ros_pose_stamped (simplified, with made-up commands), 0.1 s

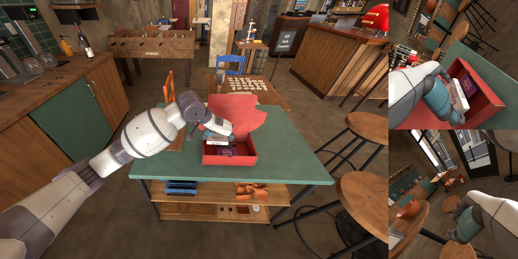R 455 -590 1192, 59 -63 -50, -78 -60 -17, 30, tips 21 33 153, 30 83 155, 6 83 154. L 698 34 922, 39 8 -92, -19 98 0, 65, tips 21 0 153, 21 -114 154, 9 -56 79. Head 15 42. Camera 214 21 1405, 71 18 -68, 25 -97 0
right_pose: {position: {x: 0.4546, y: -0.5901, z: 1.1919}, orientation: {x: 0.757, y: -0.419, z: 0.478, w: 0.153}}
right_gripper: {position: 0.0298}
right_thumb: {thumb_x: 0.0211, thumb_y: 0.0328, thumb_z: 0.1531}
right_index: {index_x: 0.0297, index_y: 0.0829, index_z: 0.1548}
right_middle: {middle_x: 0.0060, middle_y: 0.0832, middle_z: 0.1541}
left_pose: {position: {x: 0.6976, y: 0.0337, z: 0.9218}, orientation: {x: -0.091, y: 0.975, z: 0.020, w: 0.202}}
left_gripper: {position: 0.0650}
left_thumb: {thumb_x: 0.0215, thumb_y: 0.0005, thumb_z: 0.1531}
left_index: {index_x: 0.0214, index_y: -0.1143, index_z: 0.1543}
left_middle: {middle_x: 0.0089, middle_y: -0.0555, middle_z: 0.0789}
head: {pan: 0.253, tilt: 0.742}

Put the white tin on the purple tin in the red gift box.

right_pose: {position: {x: 0.4545, y: -0.5903, z: 1.1917}, orientation: {x: 0.757, y: -0.419, z: 0.478, w: 0.152}}
right_gripper: {position: 0.0297}
right_thumb: {thumb_x: 0.0216, thumb_y: 0.0329, thumb_z: 0.1526}
right_index: {index_x: 0.0297, index_y: 0.0832, index_z: 0.1549}
right_middle: {middle_x: 0.0060, middle_y: 0.0827, middle_z: 0.1543}
left_pose: {position: {x: 0.6997, y: -0.0072, z: 0.9214}, orientation: {x: -0.105, y: 0.973, z: 0.019, w: 0.203}}
left_gripper: {position: 0.0495}
left_thumb: {thumb_x: 0.0222, thumb_y: -0.0165, thumb_z: 0.1541}
left_index: {index_x: 0.0224, index_y: -0.0977, index_z: 0.1553}
left_middle: {middle_x: 0.0089, middle_y: -0.0556, middle_z: 0.0789}
